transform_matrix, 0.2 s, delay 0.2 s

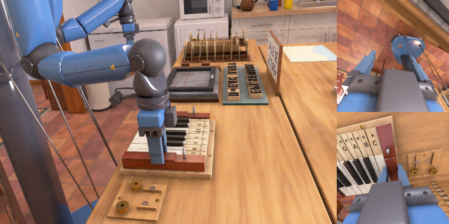R 311 -406 931, 0 0 -100, -35 -94 0, 29. L 300 300 1010, 0 0 -100, 0 -100 0, 94. Base. Camera 267 -950 1294, 12 89 -43, 98 -17 -9
right matrix: 0.939 -0.345 0.002 0.311 -0.345 -0.939 -0.002 -0.406 0.002 0.001 -1.000 0.931; gripper: 0.029
left matrix: 1.000 -0.002 0.002 0.300 -0.002 -1.000 -0.002 0.300 0.002 0.002 -1.000 1.010; gripper: 0.094
base: 0.000 0.000 0.000

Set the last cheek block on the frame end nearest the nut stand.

right matrix: 0.936 -0.353 0.001 0.311 -0.353 -0.936 -0.002 -0.406 0.002 0.001 -1.000 0.931; gripper: 0.044
left matrix: 1.000 -0.002 0.001 0.300 -0.002 -1.000 -0.002 0.300 0.001 0.002 -1.000 1.010
